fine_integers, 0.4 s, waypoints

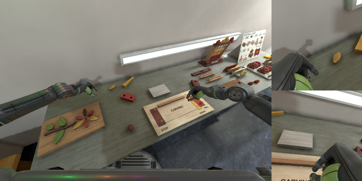R 438 -336 866, -2 38 -93, 100 4 -1, 0, tips 15 38 124, 16 56 126, 7 43 74, -10 40 66, -21 39 60. L 513 285 834, 13 -41 -90, -97 -24 -3, 23, tips 15 -21 125, 15 -73 126, 6 -44 75, -10 -40 66, -22 -39 60. Base. Head 0 49. Camera 99 0 1328, 66 0 -75, 0 -100 0
43812,-33625,86569,-19622,-20435,-3778,0,1488,3796,12401,1616,5597,12551,650,4324,7406,-980,3999,6638,-2087,3896,5999,51326,28490,83376,22302,-17682,5307,2252,1477,-2075,12453,1488,-7292,12558,633,-4361,7473,-984,-4014,6588,-2152,-3929,5978,0,0,0,0,8507

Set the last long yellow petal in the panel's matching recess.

43834,-33645,86552,-19623,-20440,-3785,0,1470,3753,12460,1553,5564,12606,650,4320,7496,-986,3990,6667,-2062,3897,6008,57137,25206,83353,25960,-12587,6676,2283,1497,-2099,12445,1476,-7250,12554,625,-4349,7511,-985,-4019,6580,-2158,-3933,6010,1,-10,1,1,8493
